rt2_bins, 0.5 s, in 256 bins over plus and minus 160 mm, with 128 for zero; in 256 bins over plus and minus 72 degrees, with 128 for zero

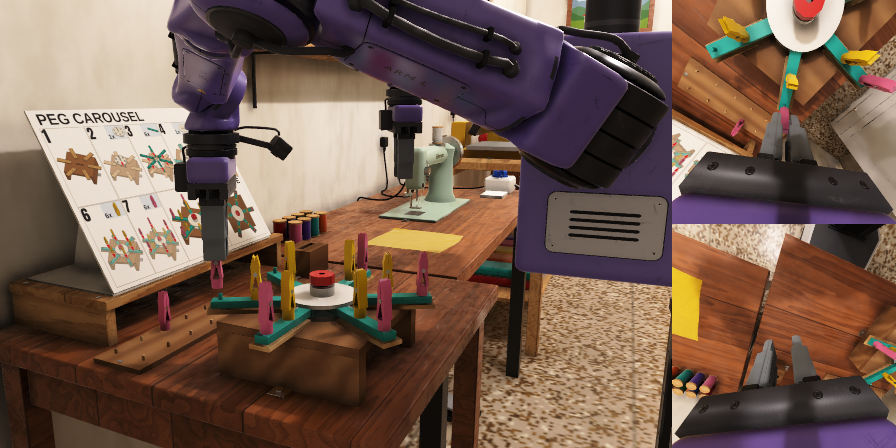R 379 -261 216, 0 0 -100, -45 89 0, 24. L 504 176 157, 1 1 -100, -45 90 0, 11. Base. Camera 69 793 346, 38 -90 -21, -92 -39 -1

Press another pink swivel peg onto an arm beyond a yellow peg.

0 128 128 128 128 128 128 190 128 128 128 127 128 128 255 128 128 128
